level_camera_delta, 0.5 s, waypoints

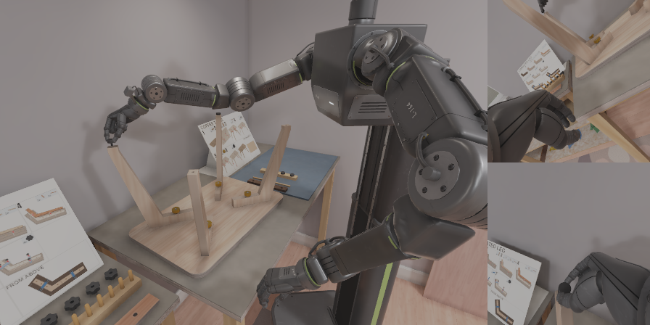R -408 242 766, -24 83 -50, -90 0 43, 8, tips 14 26 104, 13 55 105, 6 37 56, -8 35 50, -18 34 45. L 63 544 449, -20 98 4, 95 20 -23, 13, tips 13 -27 104, 17 -52 106, 3 -52 105, -11 -52 102, -23 -54 92. Base. Camera 605, 0 39 92, 100 1 0

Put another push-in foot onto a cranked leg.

R500508500500500500492t500504499i501496499m500500499r500500500l500500500 L501500500500500500501t500500500i500500500m500500501r500500500l500500500 B500500500
